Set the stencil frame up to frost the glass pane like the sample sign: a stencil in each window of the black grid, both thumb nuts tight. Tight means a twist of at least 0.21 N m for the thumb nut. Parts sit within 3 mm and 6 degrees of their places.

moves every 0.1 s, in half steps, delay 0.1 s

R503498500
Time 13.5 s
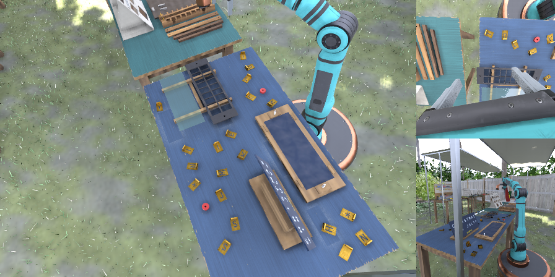C561 R495684523500600500560500420110

E490510
E466534
E436564
E415584
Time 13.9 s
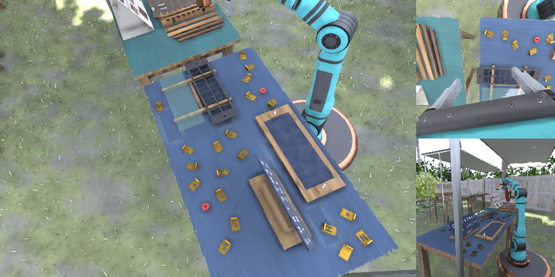C561 R495684523500600500560500420110

E416584
E439561
hold
hold
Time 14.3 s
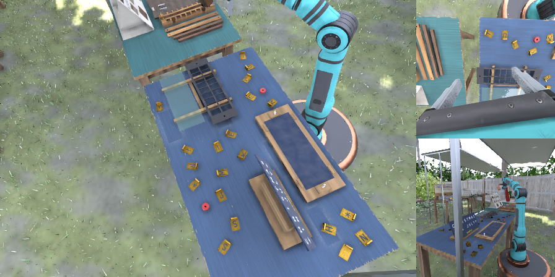C561 R495684523500600500560500420110

hold
hold
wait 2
R498508489501494506460
R491522476503484510460
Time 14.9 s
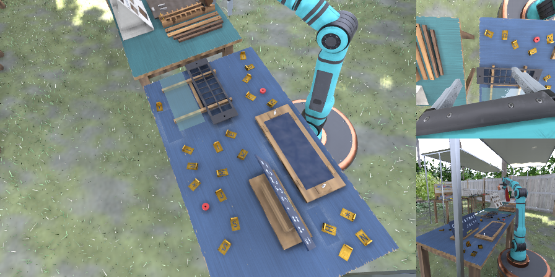C561 R495684523500600500560500420110

R477546452505468519460
R465566432507456529460
R456586414509444538468
R452594402510438543500
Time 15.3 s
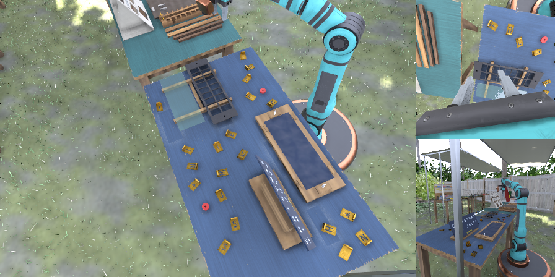C561 R490692516490599502572508432043

R449598397512434544500
R447598396512434545500
R447598395512434546500
R448596393511434545500
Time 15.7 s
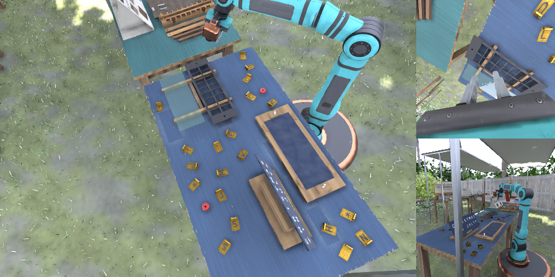C561 R481710498464593500588533466032

R449596396510436543500
R450594399508438541500
R447594406508446536500
R445590419506456530500
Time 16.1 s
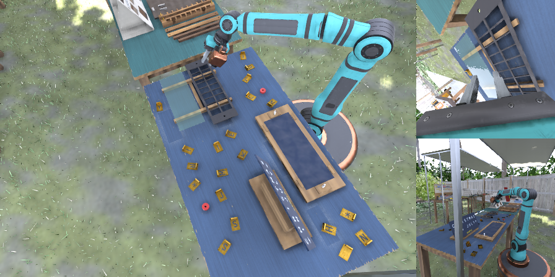C561 R471728479444581486582557505032

R442586432504468523500
R443580447503478515500
R453562464501486509500
R466544477
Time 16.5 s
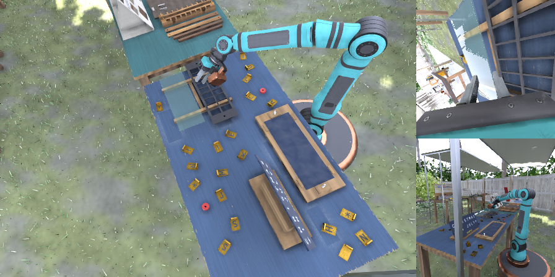C561 R460744466436573476569568525032

R483520489
hold
hold
hold
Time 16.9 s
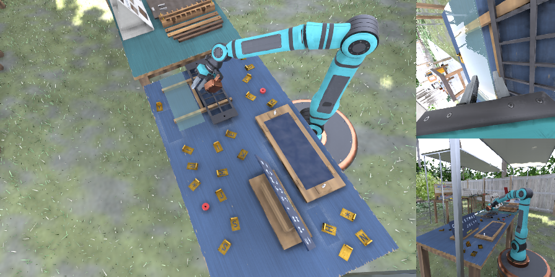C561 R455751463436572474567570527032

hold
hold
hold
R504496500
R504494500
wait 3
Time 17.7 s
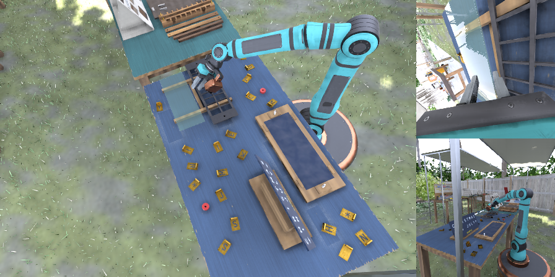C561 R455750463436572474567570527032

R494508498
R485518494
R474530490
R469534486502502501500
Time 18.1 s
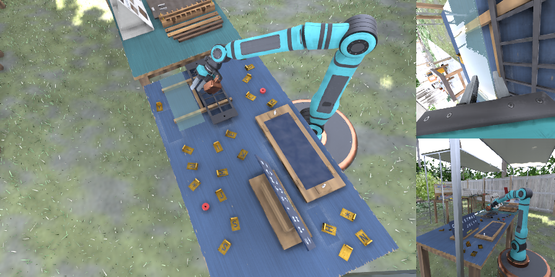C561 R453752462436572474567570527032

R468534487
R473530487
R478526489
R482520491
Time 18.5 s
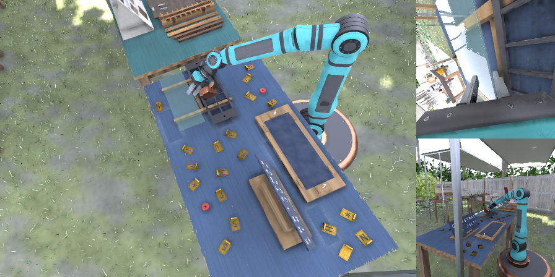C561 R448759460435572475567569527032

R489510496
R494500498
R500488500499500502500
R501478498498500506500
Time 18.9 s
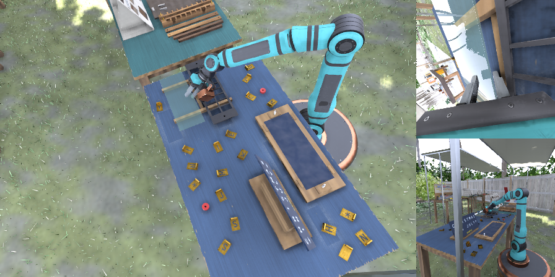C561 R445761459435572475567570527032

R501464498496500509500
R497452497496500511500
R494444498495500513500
R491442496495500513500
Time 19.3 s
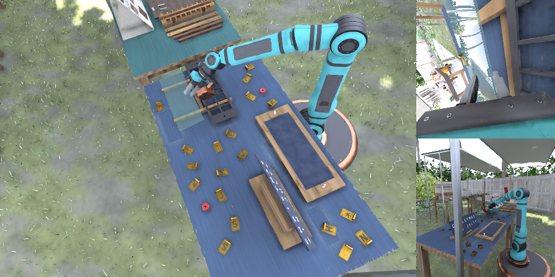C561 R444755458432568473563573525032

R488442493496500511500
R484446492497500507500
R486456492498498506500
R491468496
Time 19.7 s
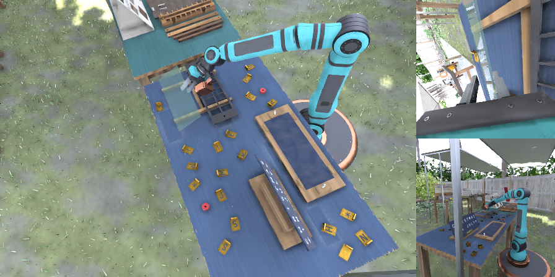C561 R442746457428563472559578523032

R496480499499500504500
hold
R503494499
hold
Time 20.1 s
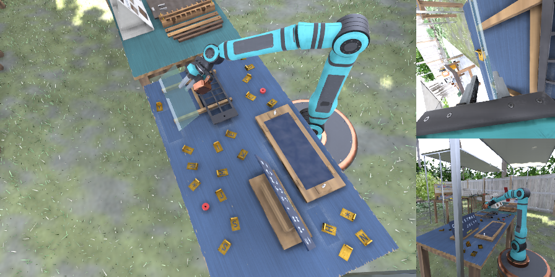C561 R441743457427562471557579523032

hold
R503496499500500500468
hold
hold
hold
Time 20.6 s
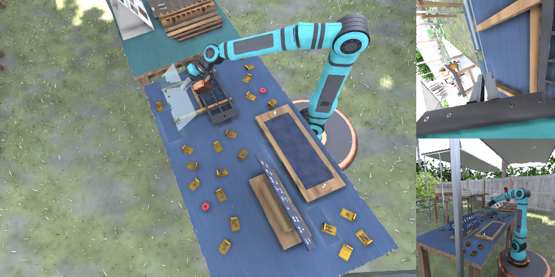C561 R440743457427562471557579523005

hold
hold
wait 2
R502496501501500498500
R498492499502500494500
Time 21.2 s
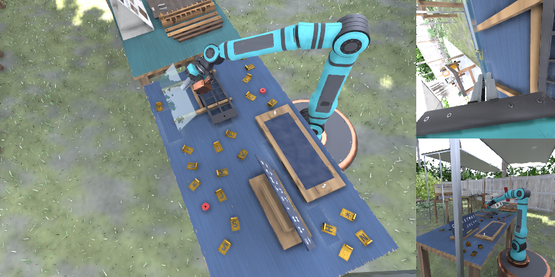C561 R440743457426561471557579523005

R494486498504500489500
R490478494507500483500
R486466492509500478500
R482454491510500474500
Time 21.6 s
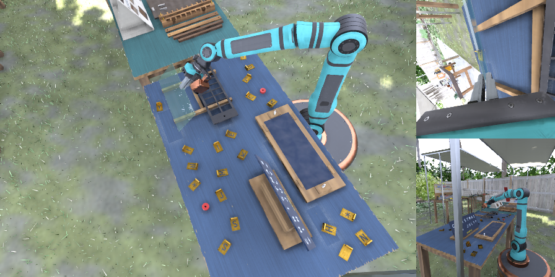C561 R439741456432568473563573525005

R490436494509500478500
R503412497504500489500
R533404493
R566414481501500503500
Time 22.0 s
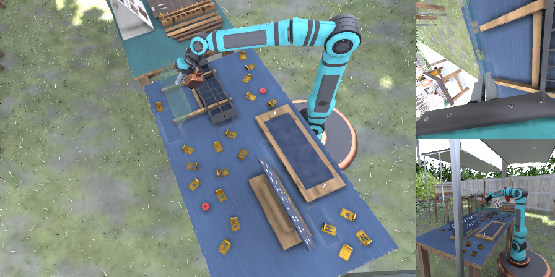C561 R437729455442578477573562529005

R596440464
R614466450
R625482444
R629490441
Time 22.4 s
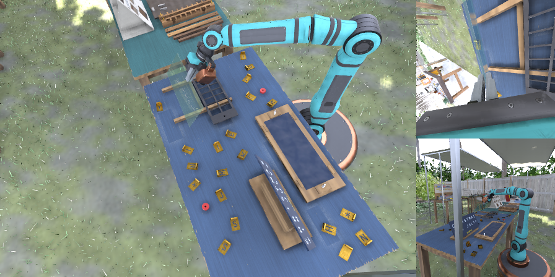C561 R454720449442578478573562529005

R631490442
R629490442
R629490441
R629490441
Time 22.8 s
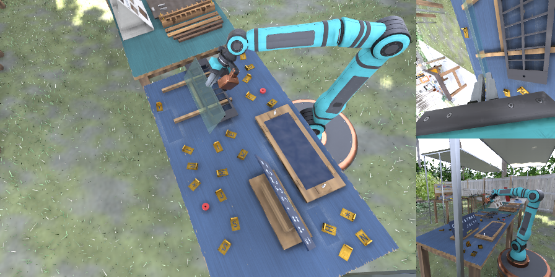C561 R478720438442578478573562529005

R629490441
R628490439
R627492436
R625492434
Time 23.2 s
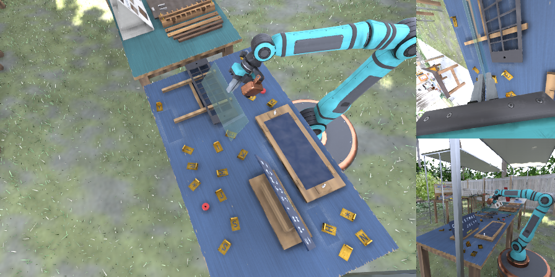C561 R501719427442578478573562529005

R619494433
R609494438
R599494440
R586494446
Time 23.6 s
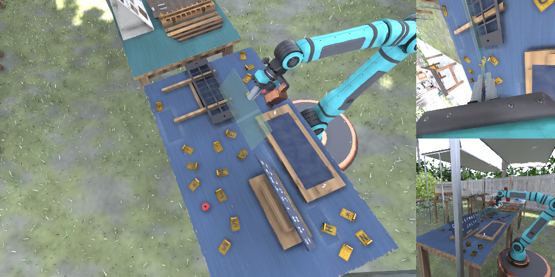C561 R522719415442578479573562529005

R578494449
R573496451
R569494452
R561496453
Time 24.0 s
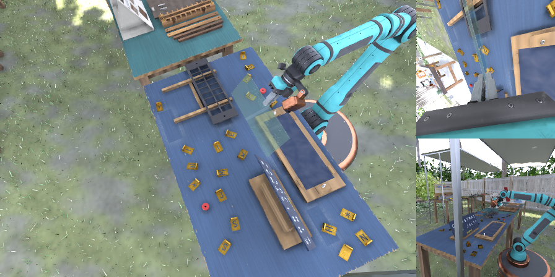C561 R537719406442578479573562529005

R558496456
R558498456
R556498456
R556498456497496501500
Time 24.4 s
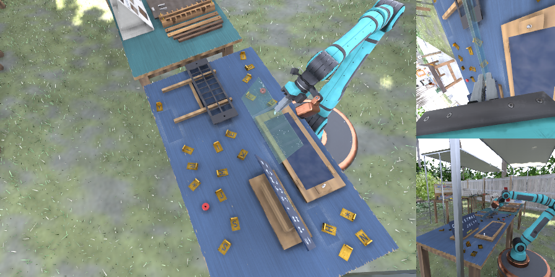C561 R548719398441578479573562529005

R556498456
R556496456
R557498454
R558500452
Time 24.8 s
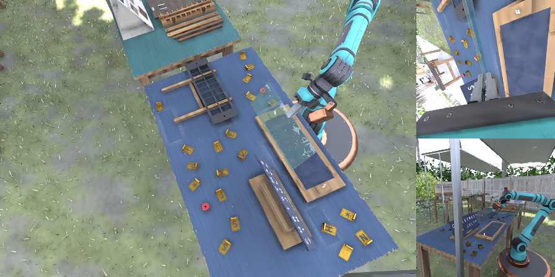C561 R558719391442578478572563529005

R560504453
R560510453
R557530454499498504500
R551550458498500506500
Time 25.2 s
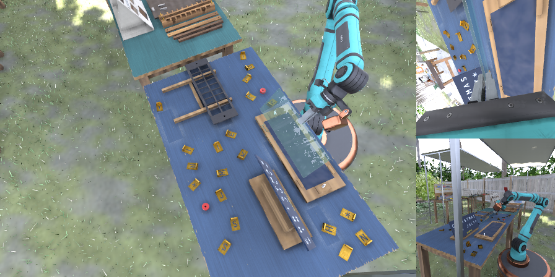C561 R569721383442578477572563529005

R535564471497500507500
R520564482497498507500
R509550493498498506500
R505530498
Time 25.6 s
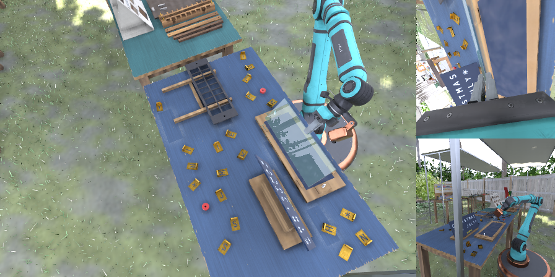C561 R575733378439575476570566528005

R503512499
hold
R501496498499500504500
hold
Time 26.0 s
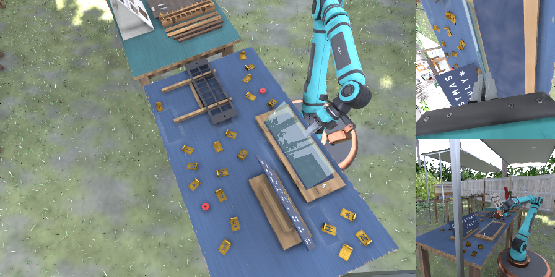C561 R575736378439575476570566528005

hold
R502498501
R502502501499500504500
R500506500
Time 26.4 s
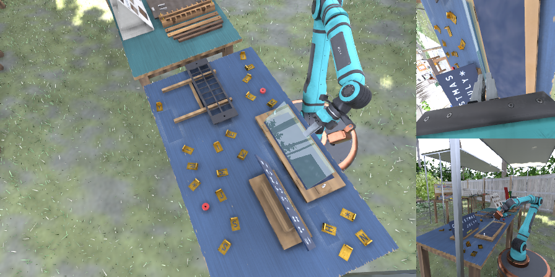C561 R575736378438575475569566528005

R501506498
R503506499
R503506499
R503508499
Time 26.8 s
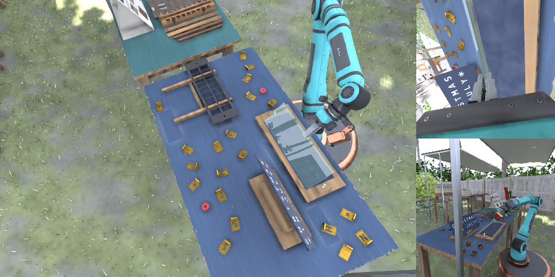C561 R575738378438574475569567528005

R500506500
R503496499
hold
hold
